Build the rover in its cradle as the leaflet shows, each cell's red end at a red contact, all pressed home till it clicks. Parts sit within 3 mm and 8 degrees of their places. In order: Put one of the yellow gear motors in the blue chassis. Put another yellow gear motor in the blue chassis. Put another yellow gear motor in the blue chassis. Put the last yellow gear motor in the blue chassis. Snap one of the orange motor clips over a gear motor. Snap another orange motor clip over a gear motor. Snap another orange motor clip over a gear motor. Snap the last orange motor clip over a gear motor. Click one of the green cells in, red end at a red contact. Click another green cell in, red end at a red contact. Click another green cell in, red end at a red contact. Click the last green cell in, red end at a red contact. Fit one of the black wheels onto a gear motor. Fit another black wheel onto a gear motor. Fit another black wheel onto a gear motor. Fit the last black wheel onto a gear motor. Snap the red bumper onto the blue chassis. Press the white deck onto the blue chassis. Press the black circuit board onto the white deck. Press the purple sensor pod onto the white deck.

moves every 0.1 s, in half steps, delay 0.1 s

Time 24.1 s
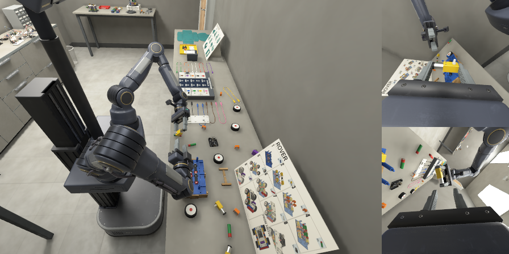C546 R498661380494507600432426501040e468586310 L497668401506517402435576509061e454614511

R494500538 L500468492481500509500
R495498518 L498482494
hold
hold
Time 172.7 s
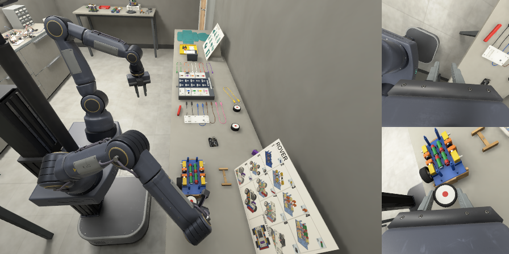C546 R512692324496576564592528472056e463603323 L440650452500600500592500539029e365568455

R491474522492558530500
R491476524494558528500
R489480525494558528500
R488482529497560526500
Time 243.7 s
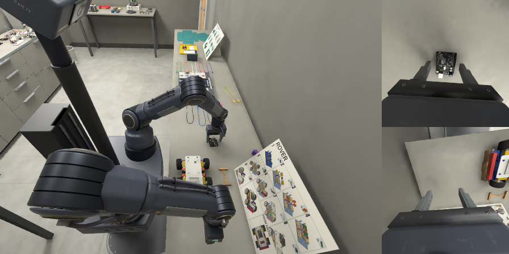C546 R526670291500600500496500600066e463566279 L547712424500600500401500487070e510595388

hold
hold
L498498500500500500460
L498500500500500500460
L498500500500500500460
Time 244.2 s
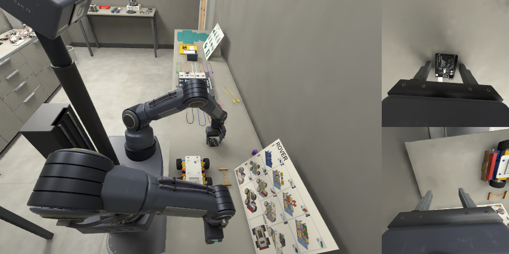C546 R526670291500600500496500600066e463566279 L547715424500600500401500487070e511597387

L498500502500500500460
L498500502500500500460
L498500500500500500490
L498500500500500500490
L498500500500500500490
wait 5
L498488500
L498472500
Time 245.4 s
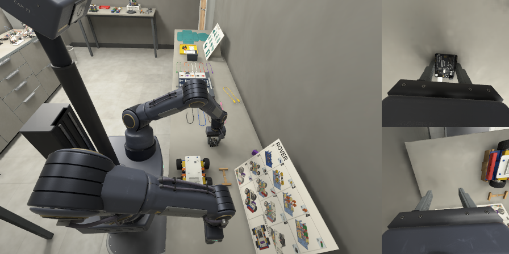C546 R526670291500600500496500600066e463566279 L547715424500600500401500487051e511597387

L498450498
L494432492
L482424471500502500500
L467432446
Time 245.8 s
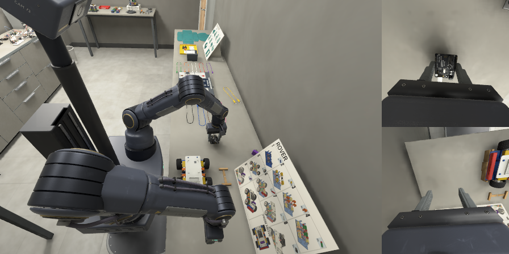C546 R526670291500600500496500600066e463566279 L547705423500600500401500487051e506591385

L456446427500502500500
L450460419500504500500
L451466417e429474444
L450466419500502500500
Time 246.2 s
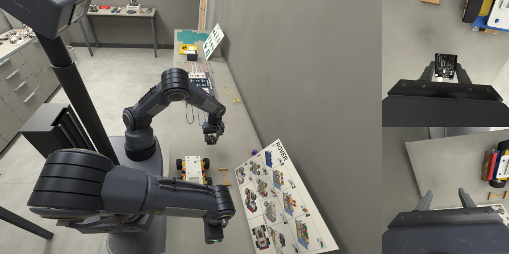C546 R526670291500600500496500600066e463566279 L540694412500600500401500489051e491582376

L449466417500504500500
L450468419
L449466415500502502500
L449466417500502502500
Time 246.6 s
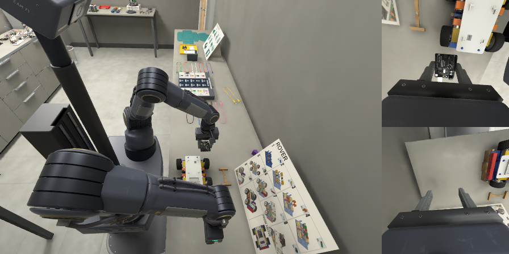C546 R526670291500600500496500600066e463566279 L528686391501600500400501492051e474577366

L451470417500504500500
L452478421
L459508438498502500500e453510473
L472538458498502502500
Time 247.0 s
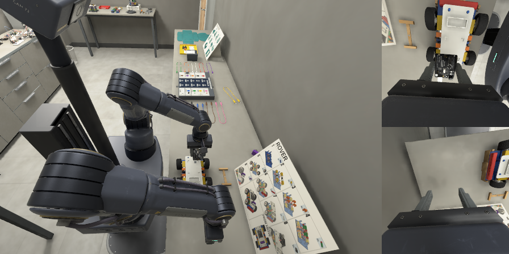C546 R526670291500600500496500600066e463566279 L518680374501600501400501494051e456576359

L487544481
L494532494
L498516502
hold
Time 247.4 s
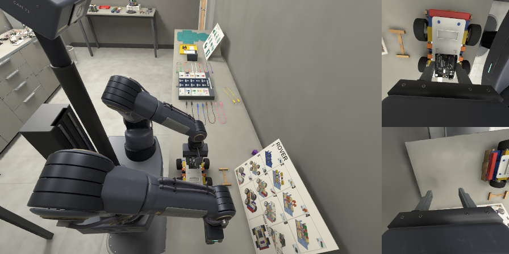C546 R526670291500600500496500600066e463566279 L515688368500600500400500494051e456579355

hold
hold
L498508502504500502500
L496516502506500506500
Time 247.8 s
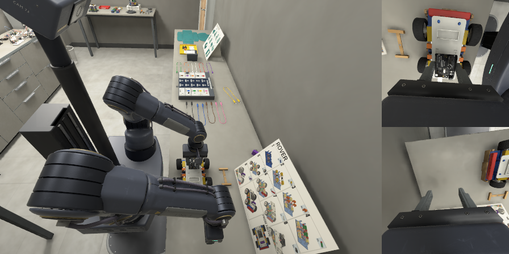C546 R526670291500600500496500600066e463566279 L515688368500600500400500494051e457579355

L494522502505500510500
L494520504505500510500
L496516504
L498512502
